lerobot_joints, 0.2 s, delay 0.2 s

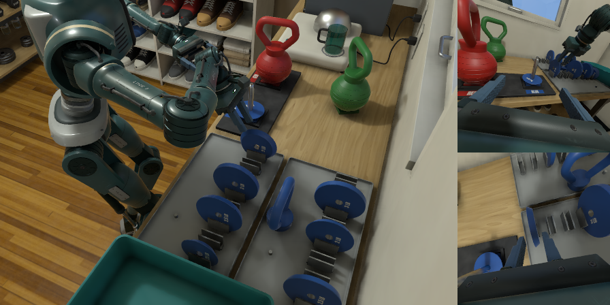R joints 89 55 -101 128 53 -94 -66, 432 -261 975, 41 -33 -85, -62 -78 0, 34. L joints 11 59 -49 126 -15 1 -121, 391 82 972, 55 -83 -11, -83 -56 -1, 110. Torso joints 434. Base. Camera 189 -1044 1712, 17 67 -72, 97 -24 0
{"right_j1.pos": 88.9, "right_j2.pos": 55.0, "right_j3.pos": -101.0, "right_j4.pos": 127.9, "right_j5.pos": 53.0, "right_j6.pos": -93.6, "right_j7.pos": -66.5, "right_grip.pos": 31, "left_j1.pos": 11.0, "left_j2.pos": 59.4, "left_j3.pos": -48.7, "left_j4.pos": 126.0, "left_j5.pos": -14.6, "left_j6.pos": 1.2, "left_j7.pos": -121.1, "left_grip.pos": 100, "t1.pos": 434.1, "forward.pos": 0.0, "left.pos": 0.0, "turn_left.pos": 0.0}

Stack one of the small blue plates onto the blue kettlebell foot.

{"right_j1.pos": 84.0, "right_j2.pos": 55.2, "right_j3.pos": -103.7, "right_j4.pos": 121.5, "right_j5.pos": 46.8, "right_j6.pos": -86.5, "right_j7.pos": -68.9, "right_grip.pos": 31, "left_j1.pos": 11.0, "left_j2.pos": 59.4, "left_j3.pos": -48.7, "left_j4.pos": 126.0, "left_j5.pos": -14.6, "left_j6.pos": 1.2, "left_j7.pos": -121.1, "left_grip.pos": 100, "t1.pos": 434.1, "forward.pos": 0.0, "left.pos": 0.0, "turn_left.pos": 0.0}
